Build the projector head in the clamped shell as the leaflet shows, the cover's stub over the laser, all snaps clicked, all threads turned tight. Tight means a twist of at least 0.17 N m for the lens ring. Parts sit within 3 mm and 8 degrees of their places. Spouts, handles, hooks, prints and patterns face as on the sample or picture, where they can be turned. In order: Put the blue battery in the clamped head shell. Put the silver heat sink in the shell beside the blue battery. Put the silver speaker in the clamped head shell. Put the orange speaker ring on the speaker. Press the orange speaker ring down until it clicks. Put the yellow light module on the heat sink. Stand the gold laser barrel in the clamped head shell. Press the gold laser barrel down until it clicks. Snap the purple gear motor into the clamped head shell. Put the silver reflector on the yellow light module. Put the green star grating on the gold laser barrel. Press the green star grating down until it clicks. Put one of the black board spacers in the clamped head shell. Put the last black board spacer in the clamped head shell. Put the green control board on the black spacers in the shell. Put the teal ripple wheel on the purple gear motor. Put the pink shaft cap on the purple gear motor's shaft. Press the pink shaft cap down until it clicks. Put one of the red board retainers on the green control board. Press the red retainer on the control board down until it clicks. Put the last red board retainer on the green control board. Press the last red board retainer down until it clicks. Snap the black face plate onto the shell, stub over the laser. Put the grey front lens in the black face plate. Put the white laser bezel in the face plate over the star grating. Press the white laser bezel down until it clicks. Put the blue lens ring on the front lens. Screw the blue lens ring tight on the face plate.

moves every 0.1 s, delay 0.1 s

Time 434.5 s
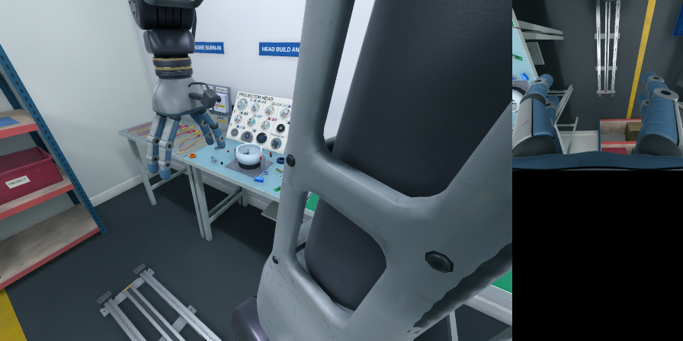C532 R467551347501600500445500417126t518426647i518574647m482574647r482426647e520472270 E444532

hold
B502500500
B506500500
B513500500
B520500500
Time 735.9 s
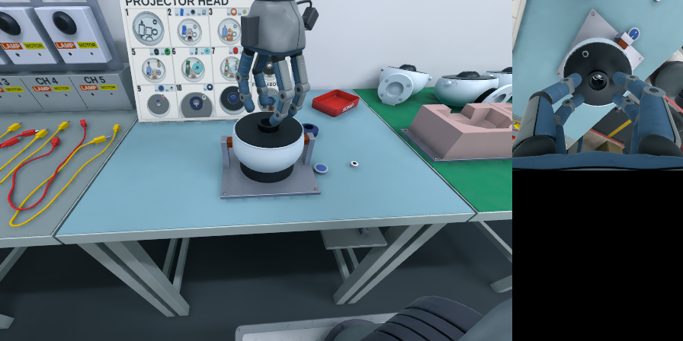C543 R508541341500600500568500426064t518459650i518540650m482540650r482460650e549465255 E496543

Rt500467497i500534497m500534497r500466497
hold
Rt500491497i500509497
hold
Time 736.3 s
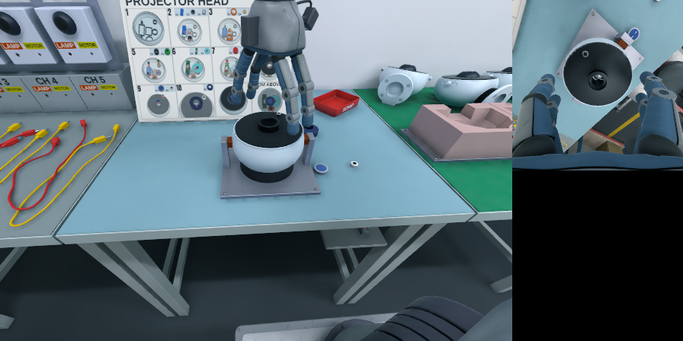C543 R508541341500600500568500426126t518427647i518573647m482573647r482427647e549465255 E496543

Rt500499499
R502499499500498500500t500507500i500497500m500497500r500503500
R505499498500495500500t500510500i500493500m500494500r500506500
R511498496500488500500t500512500i500490500m500491500r500509500
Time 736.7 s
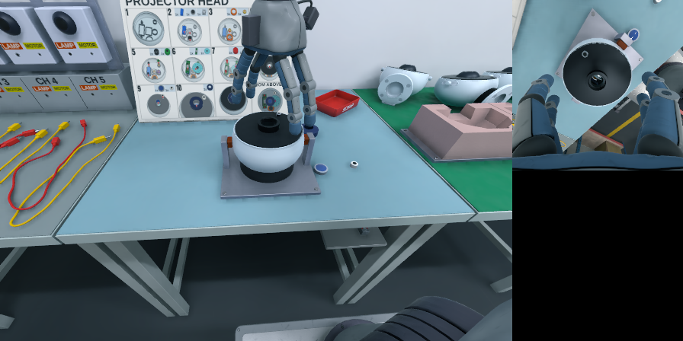C543 R509540341500600500570500429122t518432647i518570647m482570647r482430647e549465254 E496543

R519496494500480500500t500509499i500490499m500490499r500510499
R527495492500473500500t500507499i500490499m500490499r500510499
R533495491500466499500t500505500i500490500m500490500r500510500
R535495491500461499500t500505500i500489500m500490500r500510500
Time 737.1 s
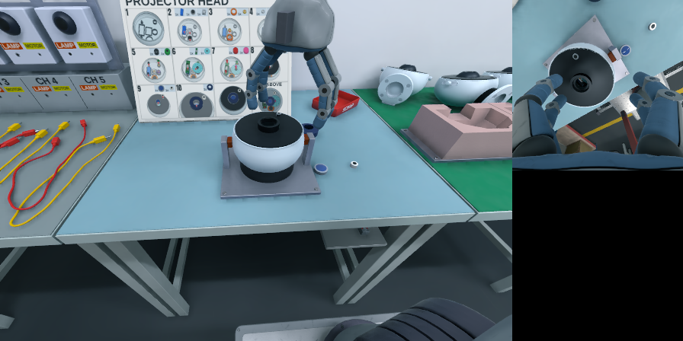C543 R518539338500600500589500454101t518442646i518559646m482559647r482441647e551466250 E496543

R535498492500459500500t500505500i500489500m500489500r500511500
R532503494500459500500t500506500i500488498m500489499r500511499
R528509496501458499500t500507500i500488494m500489495r500511495
R524513498501458499500t500508500i500491492m500489490r500511490
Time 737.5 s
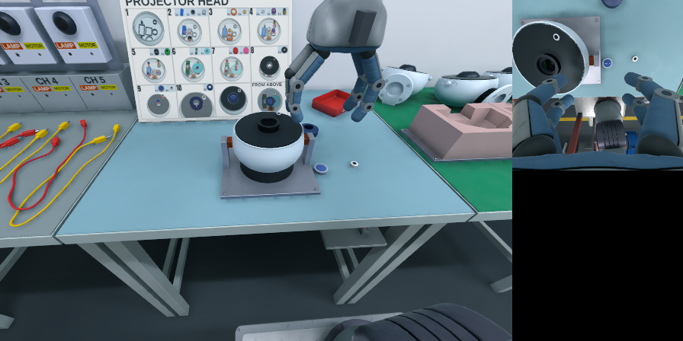C543 R533539335499600500599501514081t518448646i518545645m482546646r482454646e552466242 E496543

R520516499500459499500t500508498i500495494m500495495r500505495
R515521501500459500500t500508494i500497495m500496494r500503494
R511525503500458500500t500508491
R508529505500458500500t500504499i500496499m500496498r500504498
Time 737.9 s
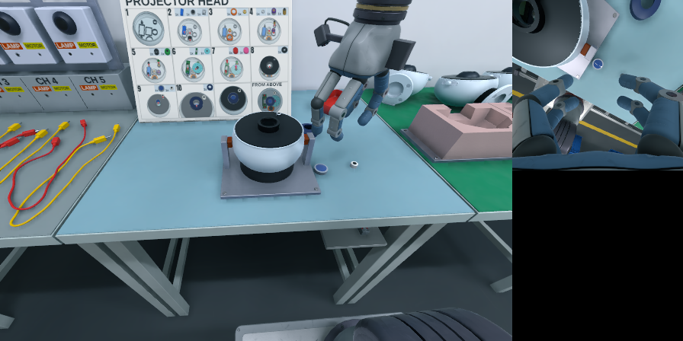C543 R542548335499600500566501575060t518460641i518536637m482536637r482463637e550466242 E496543

R505533506500459500500i500496499m500496499r500504499
R502533506501461500500t500501498i500501500m500501500r500500499
R501530505501464500500t500502498i500499499m500499499r500502499
R501525504500470500500t500502498i500499500m500499500
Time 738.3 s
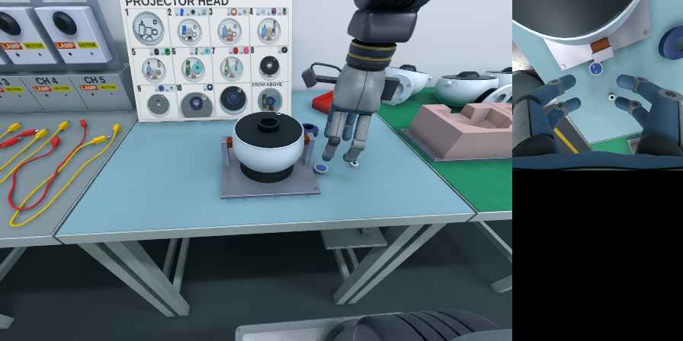C543 R543561337499600500520501598056t518462640i518534636m482535637r482465636e550466247 E496543

R500518503500478500500t500500497i500502500m500502500r500498500
R500511502500486500500t500500497
R500505501500494500500
hold
